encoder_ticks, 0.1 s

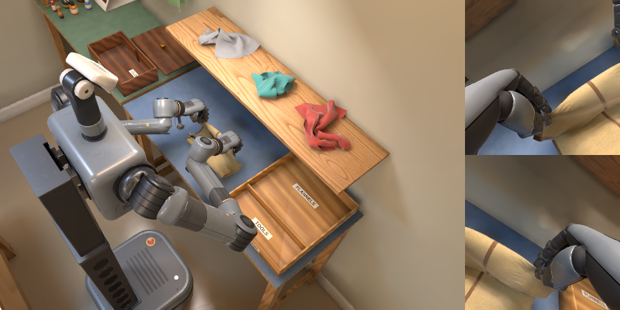R joints 38 45 -78 118 -11 -75 98, 519 -32 965, 32 7 -94, 95 -3 32, 0, tips 17 43 122, 24 56 125, 6 55 123, -13 50 121. L joints -6 29 -33 123 -15 -57 51, 512 145 964, 31 -9 -95, -95 -1 -31, 0, tips 17 -40 122, 24 -54 125, 6 -51 123, -13 -48 121. Torso joints 761. Base. Camera -111 -728 2259, 39 42 -82, 78 -62 5
2482,2564,1165,3389,1923,1194,3159,0,17,43,122,24,56,125,6,55,123,-13,50,121,1975,2379,1671,3452,1875,1404,2623,0,17,-40,122,24,-54,125,6,-51,123,-13,-48,121,761,0,0,2048

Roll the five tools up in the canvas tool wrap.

2454,2564,1139,3403,1848,1174,3191,0,20,63,113,23,41,118,6,50,121,-13,50,121,1912,2373,1665,3465,1798,1458,2652,0,20,-61,113,23,-38,118,6,-46,121,-13,-48,121,762,0,0,2048
